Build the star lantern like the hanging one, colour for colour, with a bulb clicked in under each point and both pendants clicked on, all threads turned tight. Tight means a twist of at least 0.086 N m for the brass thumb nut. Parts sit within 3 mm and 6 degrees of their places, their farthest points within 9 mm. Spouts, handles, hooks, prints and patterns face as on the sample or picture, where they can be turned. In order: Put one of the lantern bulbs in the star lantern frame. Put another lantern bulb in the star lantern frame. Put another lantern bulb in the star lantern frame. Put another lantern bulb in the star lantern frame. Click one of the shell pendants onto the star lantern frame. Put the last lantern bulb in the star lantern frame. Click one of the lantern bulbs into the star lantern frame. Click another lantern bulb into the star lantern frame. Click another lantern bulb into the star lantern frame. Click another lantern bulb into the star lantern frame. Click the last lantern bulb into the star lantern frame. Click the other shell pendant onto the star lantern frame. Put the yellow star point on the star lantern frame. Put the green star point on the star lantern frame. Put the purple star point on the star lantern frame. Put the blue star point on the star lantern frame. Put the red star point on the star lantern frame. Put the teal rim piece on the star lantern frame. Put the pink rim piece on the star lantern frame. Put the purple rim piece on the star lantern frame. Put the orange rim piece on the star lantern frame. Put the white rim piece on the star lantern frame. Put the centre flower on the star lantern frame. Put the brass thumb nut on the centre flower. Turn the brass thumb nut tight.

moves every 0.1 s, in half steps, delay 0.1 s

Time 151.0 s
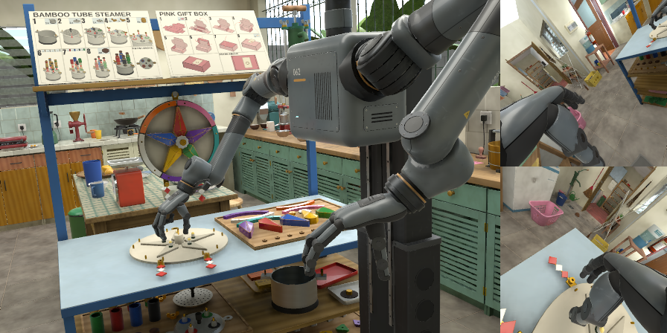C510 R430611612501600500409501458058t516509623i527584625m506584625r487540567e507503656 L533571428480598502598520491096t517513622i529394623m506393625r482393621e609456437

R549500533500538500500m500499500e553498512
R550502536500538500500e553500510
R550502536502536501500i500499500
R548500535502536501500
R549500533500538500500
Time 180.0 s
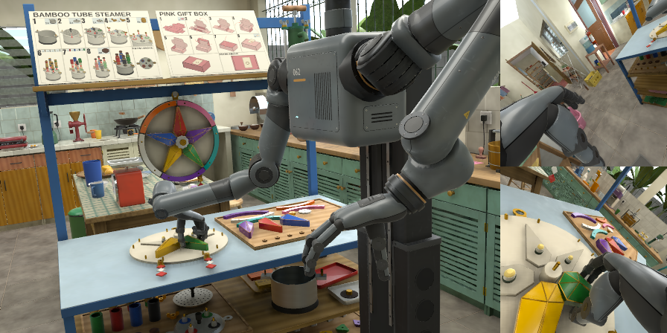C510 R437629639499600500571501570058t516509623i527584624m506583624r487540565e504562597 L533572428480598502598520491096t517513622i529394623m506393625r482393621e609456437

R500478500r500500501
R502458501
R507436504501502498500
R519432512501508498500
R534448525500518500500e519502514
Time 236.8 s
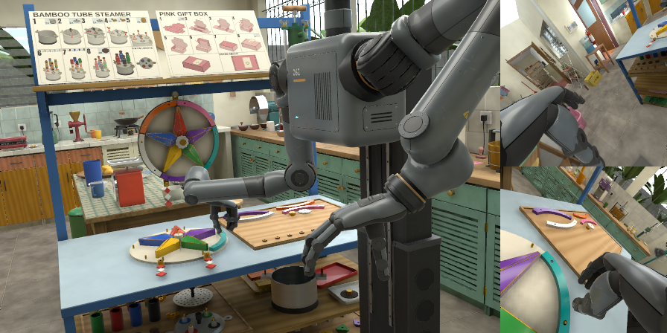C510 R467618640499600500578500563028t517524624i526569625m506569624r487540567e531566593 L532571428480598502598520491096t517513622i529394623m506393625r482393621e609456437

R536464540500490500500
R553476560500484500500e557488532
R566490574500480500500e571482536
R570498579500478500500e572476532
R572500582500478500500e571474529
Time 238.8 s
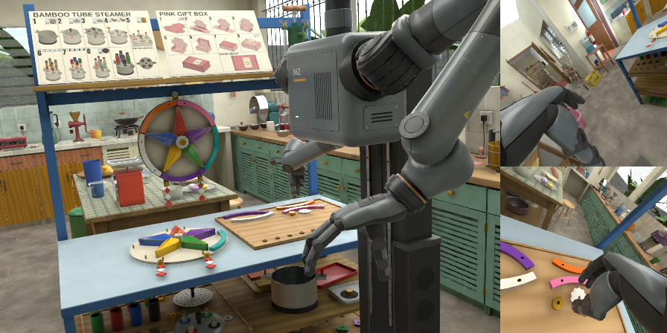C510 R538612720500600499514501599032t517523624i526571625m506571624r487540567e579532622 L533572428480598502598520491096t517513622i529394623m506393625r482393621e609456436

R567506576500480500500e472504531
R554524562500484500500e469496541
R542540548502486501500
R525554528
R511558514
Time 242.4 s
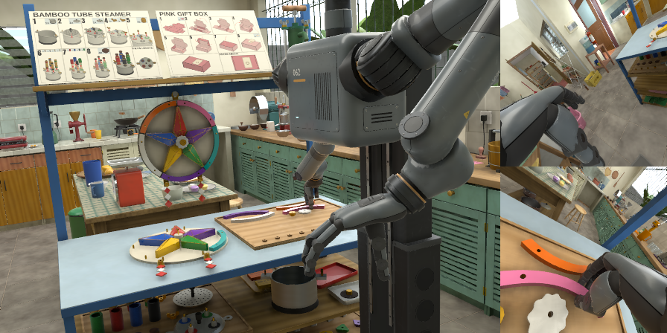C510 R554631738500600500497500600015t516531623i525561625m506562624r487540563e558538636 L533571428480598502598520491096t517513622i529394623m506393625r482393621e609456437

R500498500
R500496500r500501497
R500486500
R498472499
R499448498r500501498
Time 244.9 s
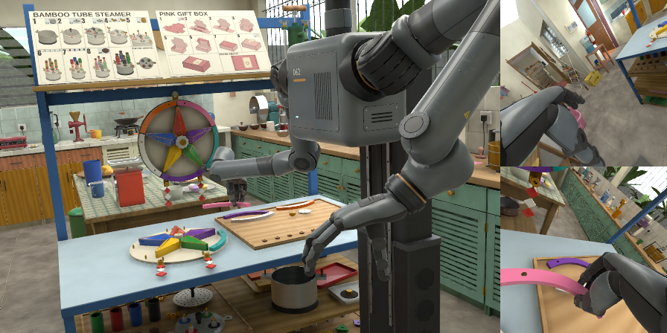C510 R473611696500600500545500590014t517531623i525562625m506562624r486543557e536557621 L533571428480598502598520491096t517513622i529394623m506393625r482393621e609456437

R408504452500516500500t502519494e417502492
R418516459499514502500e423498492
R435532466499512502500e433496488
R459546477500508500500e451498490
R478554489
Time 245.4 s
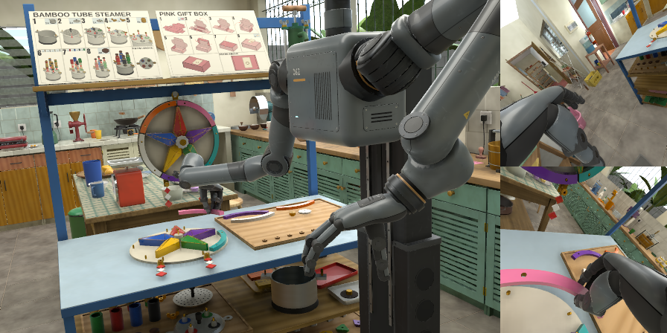C510 R450615684500600500557501582014t517531623i525562625m506562624r486543557e514558618 L532572427480598502598520491096t517513622i529394623m506393625r482393621e609456436

R492544498
R500528500
hold
hold
R501500498
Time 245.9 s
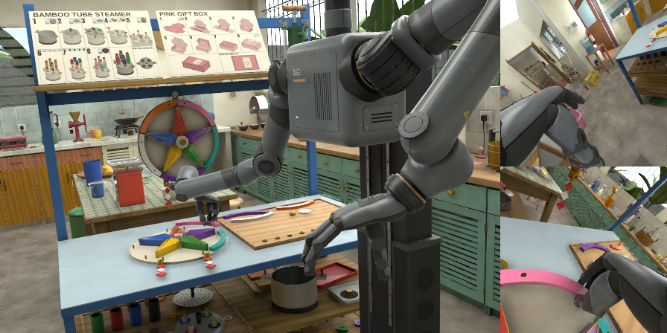C510 R447625683500600500558500582014t517531623i525562625m506562624r486543557e509558617 L533571428480598502598520491096t517513622i529394623m506393625r482393621e609456437

hold
hold
hold
R502504501501502502500
R502510501503504503500
R502516501
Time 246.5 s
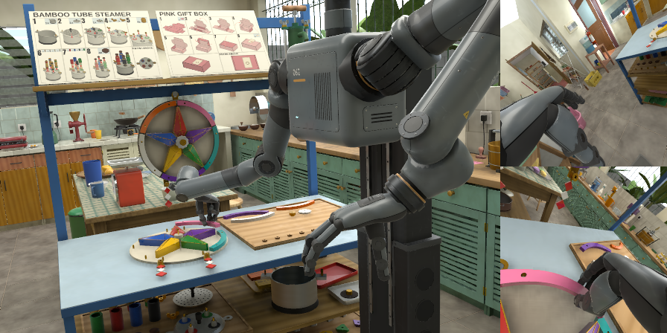C510 R447625683499600500558500581014t517531623i525562625m506562624r486543557e509558617 L532571428480598502598520491096t517513622i529394623m506393625r482393621e609456437

R500518500501500502500
R502516501
R500514500
R500514500
R500510500
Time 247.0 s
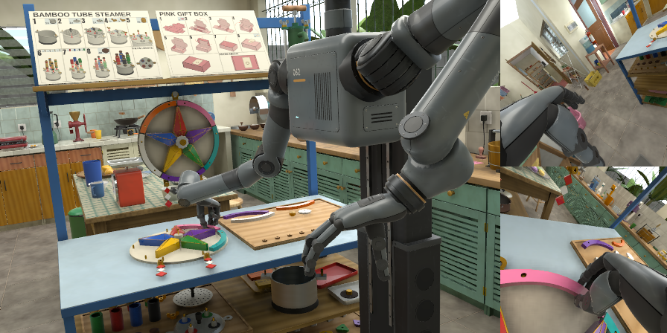C510 R448629683497600501559500581014t517531623i525562625m506562624r486543557e509558616 L533571428480598502598520491096t517513622i529394623m506393625r482393621e609456437

R500506500
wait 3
Rt501510498i500494499m500496499
R500504500t501500500i500500501m500499500
Rt500499500i500501500m500501500
Rt500499500i500502500m500502500
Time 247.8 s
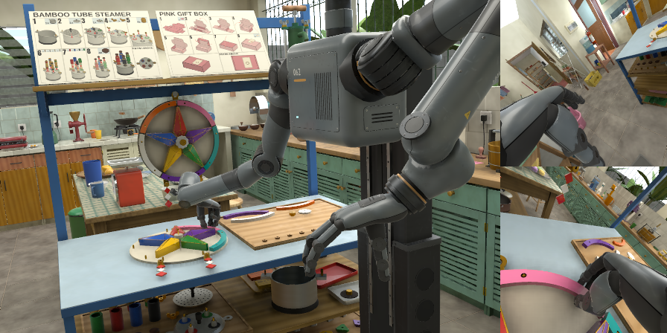C510 R448630683497600502559500581016t517530624i525563626m506563624r486543557e508558616 L533572427480598502598520491096t517513622i529394623m506393625r482393621e609456437

R500504500t500498500i500502499m500502500
Rt500497500i500503500m500503500
hold
Rt500496500i500502500m500501500
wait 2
Rt500497500
hold
R500494500
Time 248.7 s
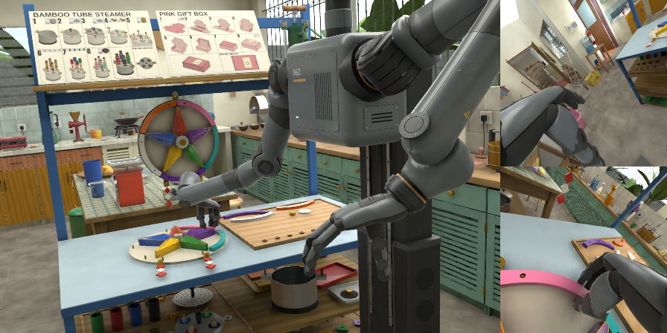C510 R448630683497600501559500581023t517526623i525567625m506566624r486543557e508558616 L533572428480598502598520491096t517513622i529394623m506393625r482393621e609456437

R500482500
R500462500t500500501i500501500r500499503
R502438501t500501501m500501501r500499505
R510428509501498498500t500502500m500501500r500499505
R521434521501492498500m500501500r500499505
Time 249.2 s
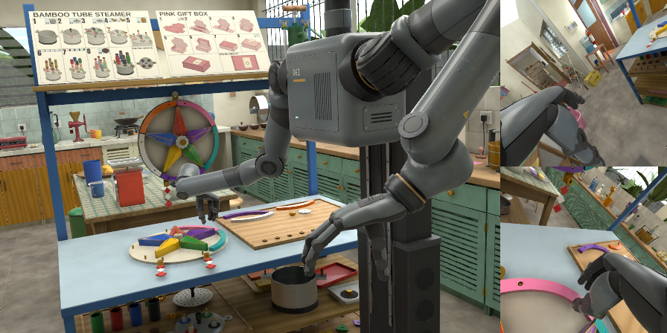C510 R448620683497600502559500581025t517525624i525567625m506566625r487542560e511558616 L532571428480598502598520491096t517513622i529394623m506393625r482393621e609456437

R536452540498486499500r500499505
R552476557498480499500r500499504
R562492571500478500500r500499503e563486533
R568498574500476500500
R571498577500474500500
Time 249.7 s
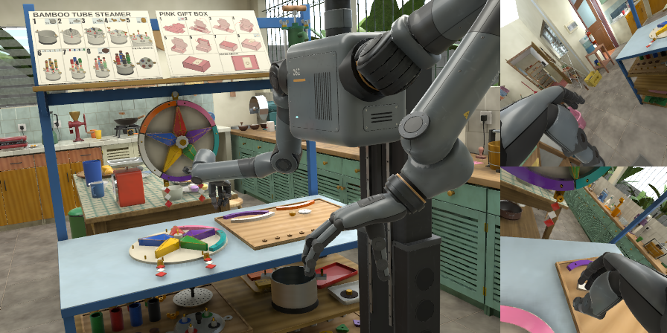C510 R461612697498600501545500589024t517526623i525567625m506567624r487540566e524557622 L533571428480598502598520491096t517513622i529394623m506393625r482393621e609456437

R571498576500474500500
R569498575500474500500
R569500575501474498500
R569500575501476498500
R566502572500476500500e537468530
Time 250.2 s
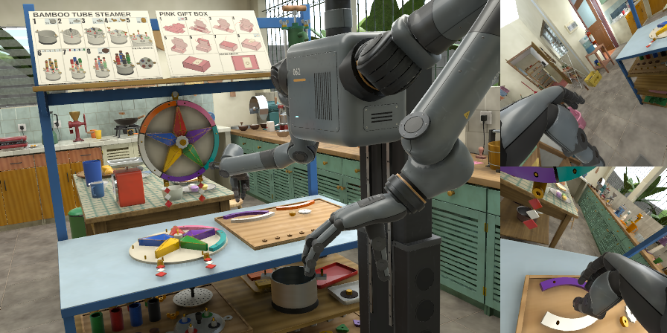C510 R480612718499600500522500598024t517526623i525567625m506567624r487540567e538551630 L533572427480598502598520491096t517513622i529394623m506393625r482393621e609456436

R558514563500478500500
R546532549500484500500
R528548531500490500500
R512558514
R503552503502498501500
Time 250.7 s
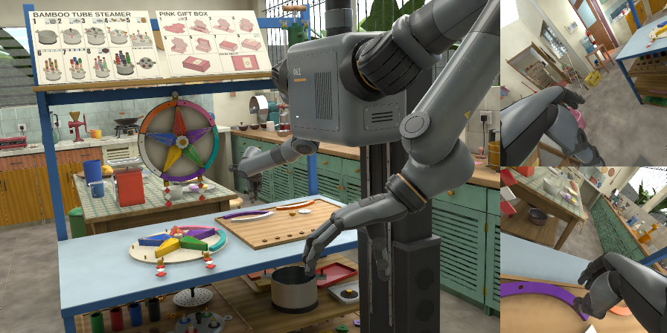C510 R492620731500600499506501600024t517526623i525567625m506567624r487540567e542545636 L533571428480598502598520491096t517513622i529394623m506393625r482393621e609456436

R502536501
R500518500
hold
hold
hold
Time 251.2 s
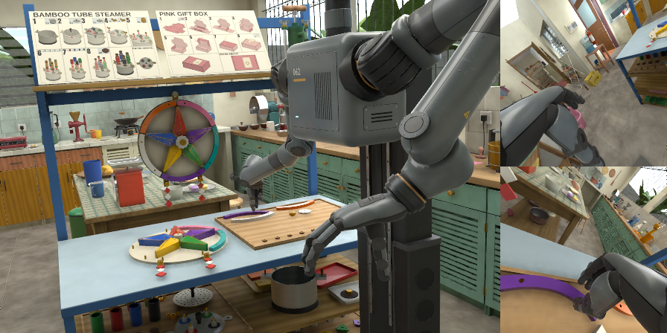C510 R492626732500600500505500600024t517526623i525567625m506567624r487540567e537547635 L533571428480598502598520491096t517513622i529394623m506393625r482393621e609456436

hold
R501510498
R501520498
R501524498498500499500
R500520500
hold
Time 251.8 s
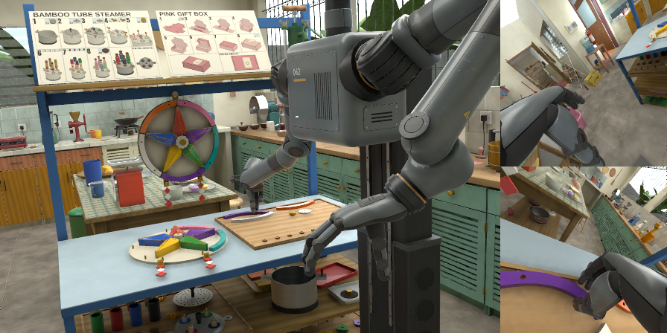C510 R493630731500600499505501600024t517526623i525567625m506567624r487540567e535547635 L533571428480598502598520491096t517513622i529394623m506393625r482393621e609456436

hold
hold
Rt500502500i500497500m500498500
Rt500504500i500495500m500496500
Rm500496500
Rt500504500i499495500m500496500
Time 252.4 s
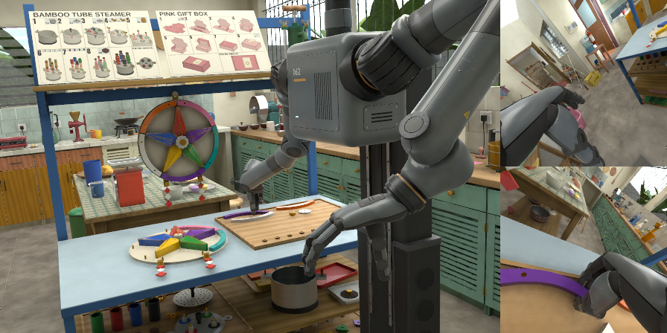C510 R492631731500600499505501600021t517528623i525564625m506565624r487540567e533547635 L533571428480598502598520491096t517513622i529394623m506393625r482393621e609456436

Rt500499500i500499500m500496500
Rt500501500i500498500m500499500
R500502500t501508498i500496499m500498499r500500499
Rt501517495i499492497m500495497r500500497
Rt502521493i499490496m500492496
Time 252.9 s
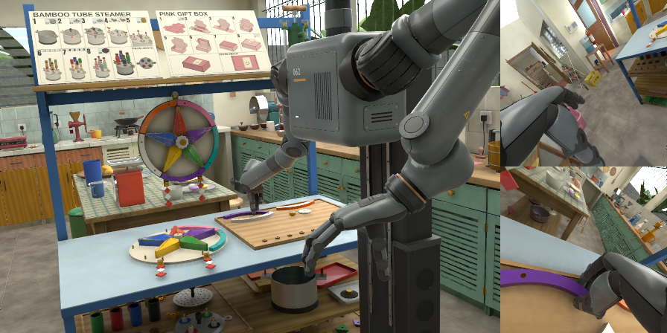C510 R492631731500600499505501600016t517529623i525562625m506562624r487540566e533547635 L533572428480598502598520491096t517513622i529394623m506393625r482393621e609456436

Rt502519494r500500497
R500500500i499489497m500491497r500500497
Rr500500497
Rm500492497r500500497
hold
R500498500r500501497
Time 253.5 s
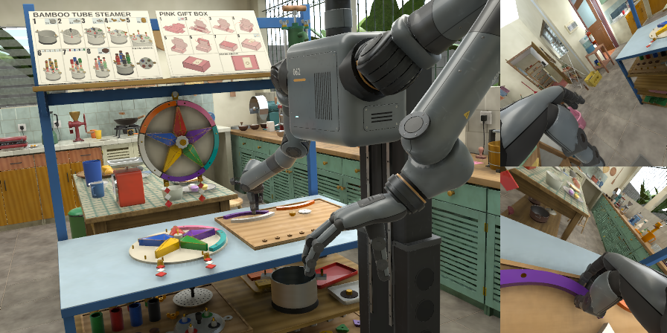C510 R492631731500600499505501600015t517530623i525561625m506562624r487540561e533547635 L533572428480598502598520491096t517513622i529394623m506393625r482393621e609456436

R500486500
R500470500
R501444498r500501498
R499426496500498500500
R493426488500490500500
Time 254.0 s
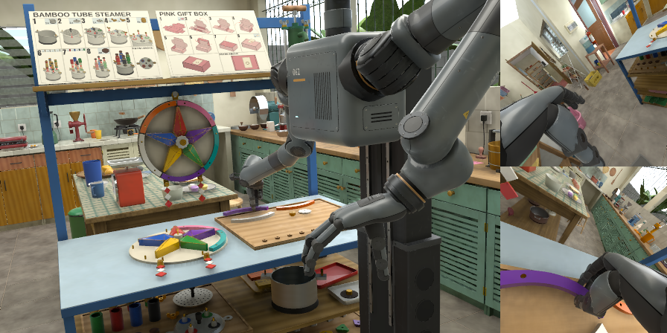C510 R492625731500600499505501600015t517530623i525561625m506562624r487541558e539547635 L532571428480598502598520491096t517513622i529394623m506393625r482393621e609456436

R487440475500482500500
R479464465500474500500
R475486457498466499500e542490494
R473498452498462499500e539488495
R471500450500462500500e535488494
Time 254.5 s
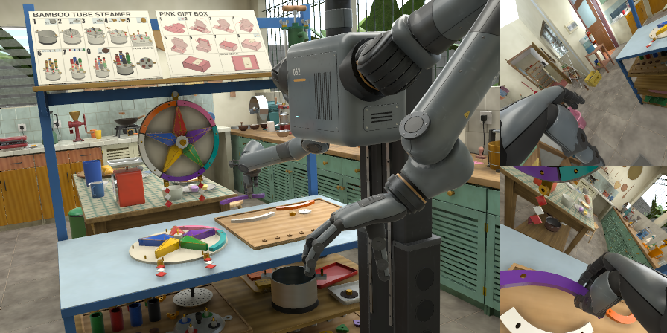C510 R488611724500600500486500599015t517530623i525561625m506562624r487542556e551544634 L533572428480598502598520491096t517513622i529394623m506393625r482393621e609456437

R471500450499462502500
R473502450498462501500
R473502450498462499500
R473500452500464500500
R473500452499464502500
